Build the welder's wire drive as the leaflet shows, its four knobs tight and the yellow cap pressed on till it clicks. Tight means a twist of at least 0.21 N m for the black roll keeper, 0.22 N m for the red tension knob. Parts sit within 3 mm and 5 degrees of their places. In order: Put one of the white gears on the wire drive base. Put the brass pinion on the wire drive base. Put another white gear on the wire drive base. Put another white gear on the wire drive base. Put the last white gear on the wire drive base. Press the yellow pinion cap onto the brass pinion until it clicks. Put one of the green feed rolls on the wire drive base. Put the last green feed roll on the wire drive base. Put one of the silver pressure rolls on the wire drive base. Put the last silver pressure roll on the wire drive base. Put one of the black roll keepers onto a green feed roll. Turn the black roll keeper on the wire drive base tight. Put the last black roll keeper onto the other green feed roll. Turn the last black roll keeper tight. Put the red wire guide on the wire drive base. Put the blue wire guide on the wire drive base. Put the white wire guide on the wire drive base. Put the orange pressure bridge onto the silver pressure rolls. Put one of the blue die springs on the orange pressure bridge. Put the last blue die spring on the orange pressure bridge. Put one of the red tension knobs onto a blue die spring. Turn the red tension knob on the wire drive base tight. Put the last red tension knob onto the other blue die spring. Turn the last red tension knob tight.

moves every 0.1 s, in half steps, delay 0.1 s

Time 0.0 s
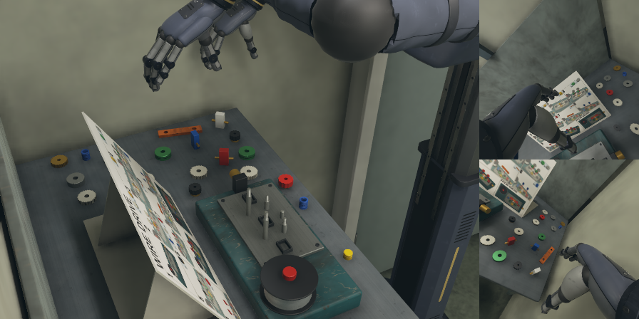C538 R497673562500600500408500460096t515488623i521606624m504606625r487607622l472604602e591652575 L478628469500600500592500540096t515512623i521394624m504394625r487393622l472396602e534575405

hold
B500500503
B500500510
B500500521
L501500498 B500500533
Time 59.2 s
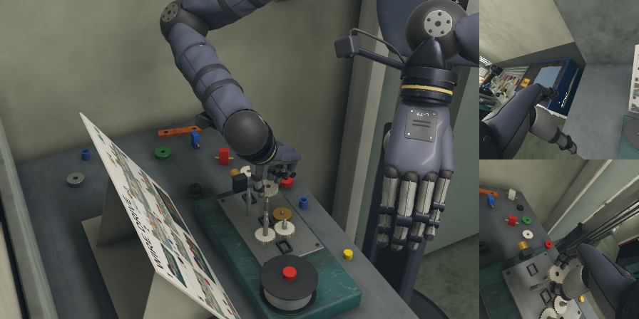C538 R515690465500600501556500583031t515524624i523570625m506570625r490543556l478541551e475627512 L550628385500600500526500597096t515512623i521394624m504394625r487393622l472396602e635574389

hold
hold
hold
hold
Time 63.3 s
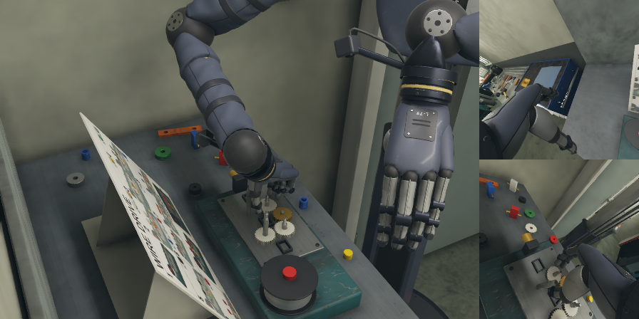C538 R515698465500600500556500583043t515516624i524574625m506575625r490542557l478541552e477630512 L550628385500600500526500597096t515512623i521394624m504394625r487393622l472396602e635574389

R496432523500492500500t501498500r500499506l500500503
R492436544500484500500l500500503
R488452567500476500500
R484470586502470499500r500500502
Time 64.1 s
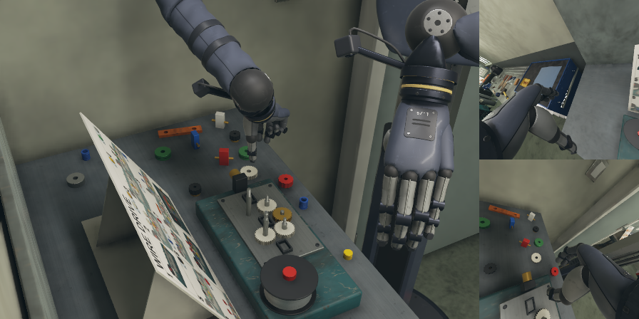C538 R511682489499600499529501596054t515512624i524581625m506581625r490541565l478540558e465602520 L550628385500600500526500597096t515512623i521394624m504394625r487393622l472396602e635574389

R488566567502476499500
R491572553500482500500
R493566537500488500500
R498558522500492500500
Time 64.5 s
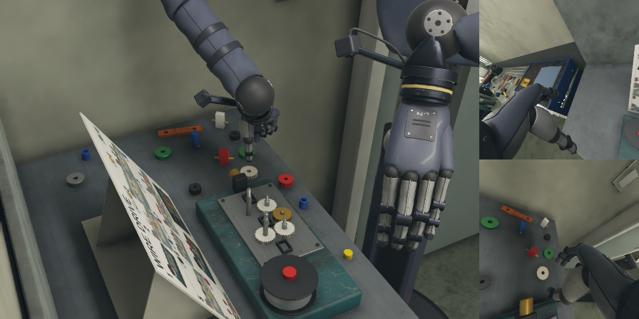C538 R508694503500600500512500599054t515512624i524581625m506581625r490541566l479539559e466601524 L550628385500600500526500597096t515512623i521394624m504394625r487393622l472396602e635574389

R500542511e517534517
R500530504500498500500
R498516501
hold
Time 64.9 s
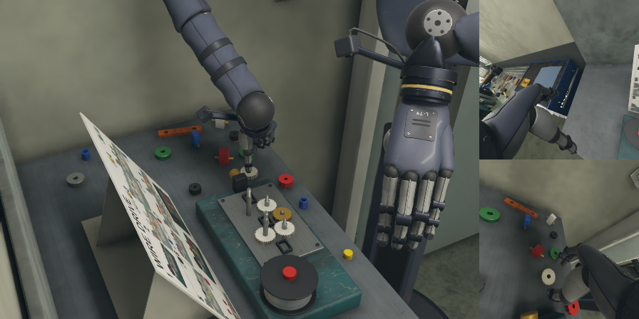C538 R507705507500600500507500600054t515512624i524581625m506581625r490541566l479539559e470608527 L550628385500600500526500597096t515512623i521394624m504394625r487393622l472396602e635574389

hold
hold
R502512499t500502500i500499500m500499500
R502524499t500508500i500496500m500497500r500500499l500500499
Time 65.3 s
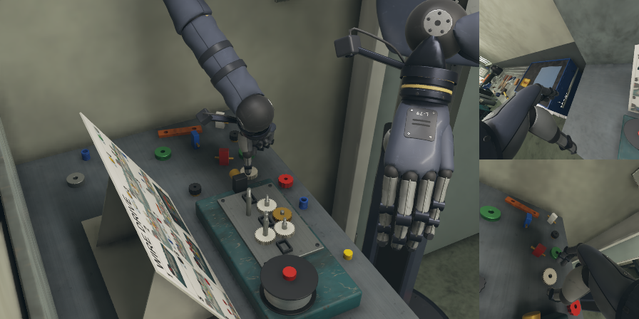C538 R507706507500600500507500600054t515512624i524581625m506581625r490541566l479539559e470609527 L550628385500600500526500597096t515512623i521394624m504394625r487393622l472396602e635574389

R501530502t500504500i500498500m500499500l500500501
R501528502t500508500i500496500m500496500r500500498l500500498
R501524502t499500500i500499500m500499500r499500500l500500501
R500518500t500506500i500496500m500496500r499500500l500500499
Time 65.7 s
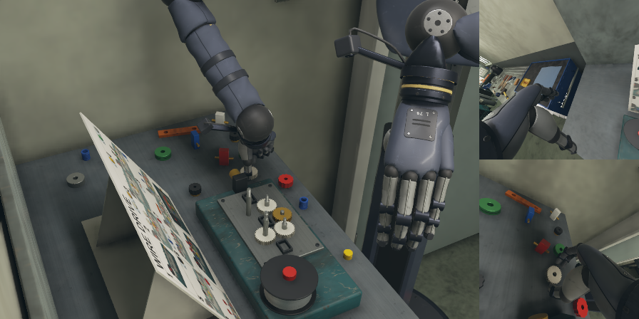C538 R507712507500600500507500600045t515518624i524578625m506579625r490541565l479539559e472614528 L550628385500600500526500597096t515512623i521394624m504394625r487393622l472396602e635574389

Rt500499500i500500501m500499500r500500501l500500501
Rt500498500i500499500m500499500
Rt500502500i500496500m500496500
Rt500504500i500494500m500495500
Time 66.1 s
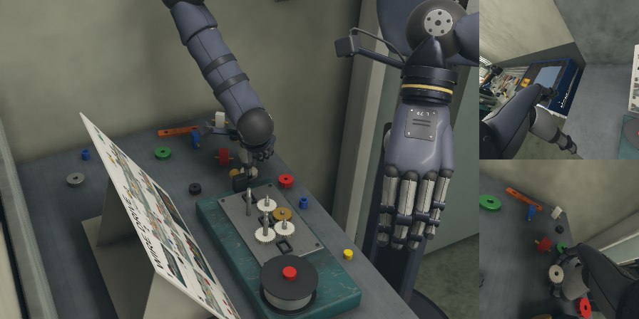C538 R507714507500600500507500600042t515519624i524576626m506576625r490541566l478539559e473615528 L550628385500600500526500597096t515512623i521394624m504394625r487393622l472396602e635574389

Rm500495500
Rt500504500i500494500m500495500
Rt500499500i500493499m500495500
Rt500503499i500497499m500499499
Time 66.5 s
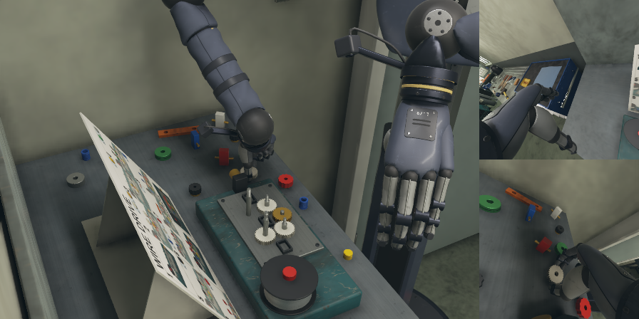C538 R507714507500600500507500600033t515522624i524571626m506570625r490541566l478539559e473615528 L550628385500600500526500597096t515512623i521394624m504394625r487393622l472396602e635574389

Rt501511498i499496499m500497499r500500498l501500498
Rt502519496i499495499m500496498r500500497
Rt502518496i499493498m500494498l501500497
Rt501518496i499491498m500492498r500500497
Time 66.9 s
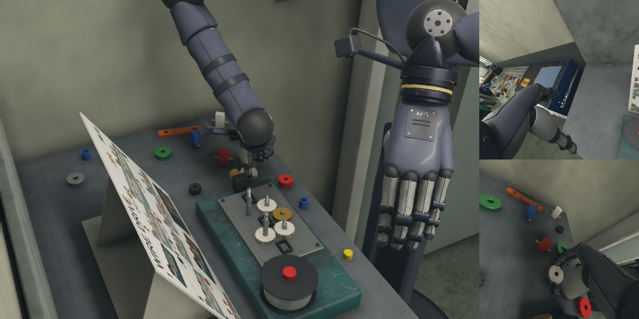C538 R507714507500600500507500600031t515524624i524570626m506570625r490541564l479539558e473615528 L550628385500600500526500597096t515512623i521394624m504394625r487393622l472396602e635574389

Rt501517496i499490498r500500497l501500497
hold
Rr500500497l500500498
R500498500l500500498
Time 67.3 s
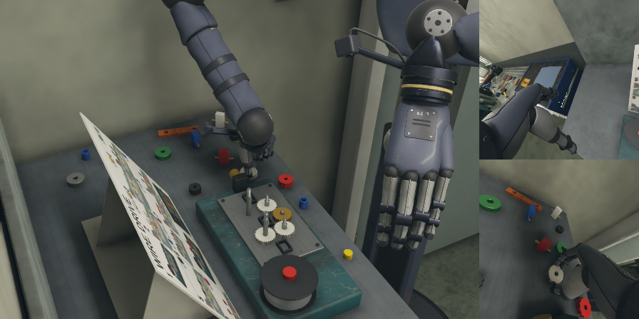C538 R507714507500600500507500600031t515524624i524570626m506569625r491540560l480539555e473615528 L550628385500600500526500597096t515512623i521394624m504394625r487393622l472396602e635574389

R500482500
R499460498t502517496r499501498l500501498
R500440489
R501426476
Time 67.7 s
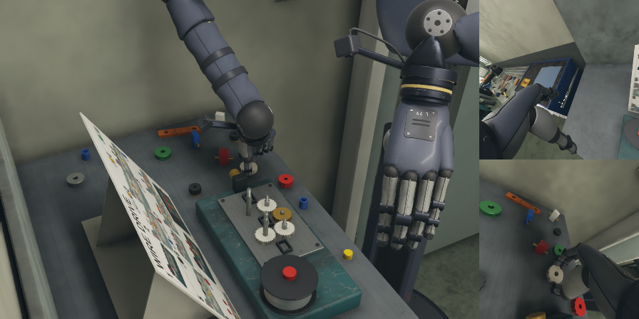C538 R507710507500600500507500600031t515524624i525570626m506569625r490540558l479539553e471612527 L550628385500600500526500597096t515512623i521394624m504394625r487393622l472396602e635574389

R500422451r500501499l500501499
R498422430
R499428415
R498434408r500501499l500501499
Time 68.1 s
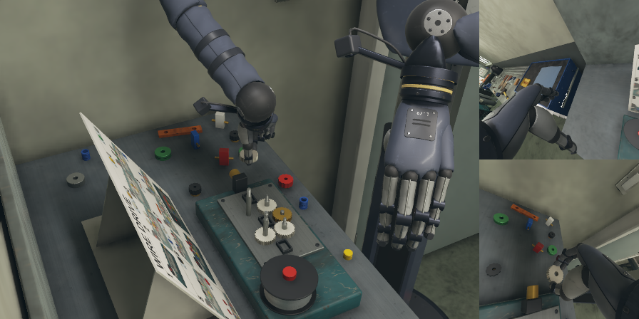C538 R507692495500600500507500600031t515524624i524570626m506569625r490542557l478541551e467605523 L550628385500600500526500597096t515512623i521394624m504394625r487393622l472396602e635574389

R498442402
R499448399e505548442
R499460404e500534425
R499472410e498520423
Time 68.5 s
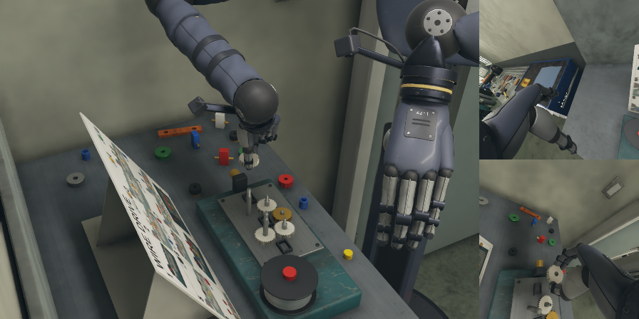C538 R507680475500600500507500600031t515524624i524570626m506569625r490542556l478542551e468613515 L550628385500600500526500597096t515512623i521394624m504394625r487393622l472396602e635574389

R500492429e502516435
R499510449e504514451
R500522472500500500500e503510471
R499522487e502504484
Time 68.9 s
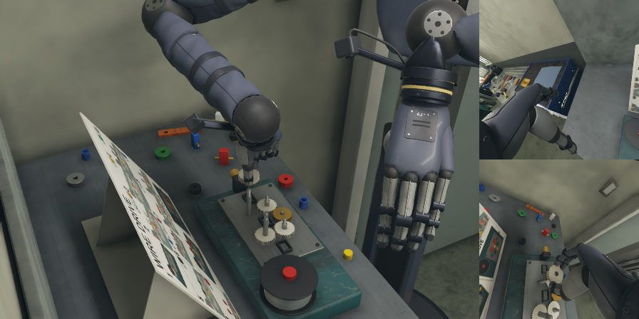C538 R506679461500600500507500600031t515524624i524570626m506569625r490542556l478542550e468617501 L550628385500600500526500597096t515512623i521394624m504394625r487393622l472396602e635574389

R501514497
hold
hold
R500500500
hold
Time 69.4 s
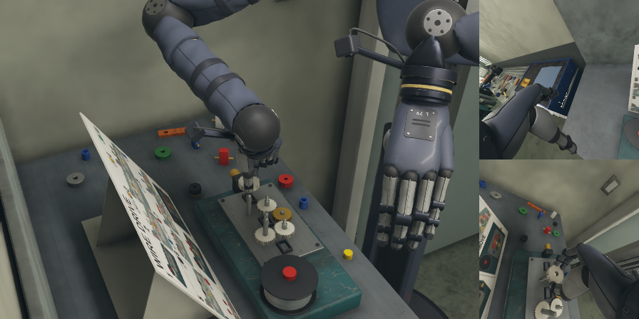C538 R507682461500600500507500600031t515524624i524570626m506569625r490542556l478542550e469618499 L550628385500600500526500597096t515512623i521394624m504394625r487393622l472396602e635574389

R501502502
R501506502e496494495
R501508502e495490493
R500508500e495492493
R500510500
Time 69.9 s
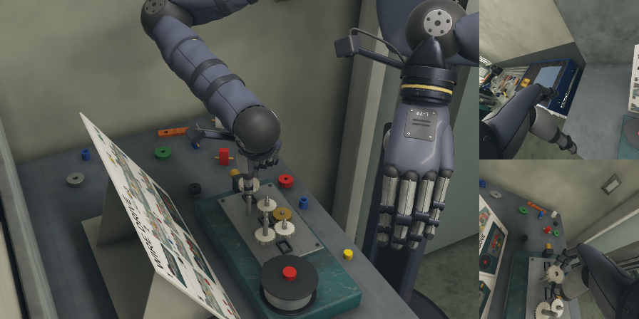C538 R507683461500600500507500600031t515524624i524570626m506569625r490542556l478542550e468617498 L550628385500600500526500597096t515512623i521394624m504394625r487393622l472396602e635574389

R500510500
R500510500
R503510501
hold
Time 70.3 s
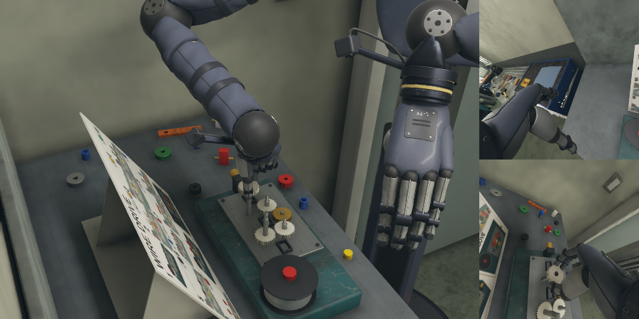C538 R506685461500600500507500600031t515524624i524570626m506569625r490542556l478542550e468617498 L550628385500600500526500597096t515512623i521394624m504394625r487393622l472396602e635574389

R500502500
hold
hold
R500512500
